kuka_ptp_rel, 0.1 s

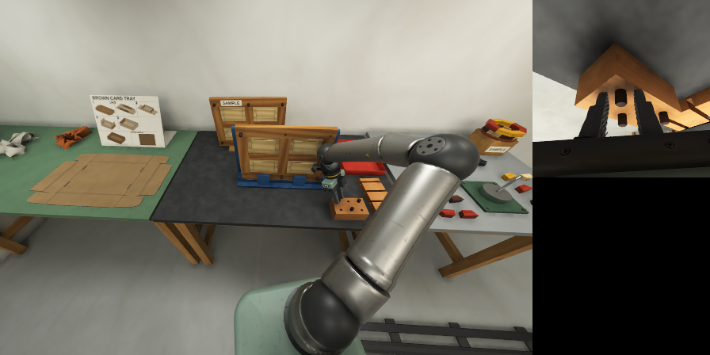R joints 59 50 52 106 119 -79 -16, 422 -252 69, -39 -31 -87, 62 -78 0, 29. Torso joints 514. Base. Head -9 47. Camera 11 137 705, 67 -11 -73, -16 -99 0

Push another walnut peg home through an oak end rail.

PTP_REL {A1 -0.07, A2 0.02, A3 -0.02, A4 0.01, A5 0.01, A6 -0.01, A7 0.06}
GRIP(0.0)
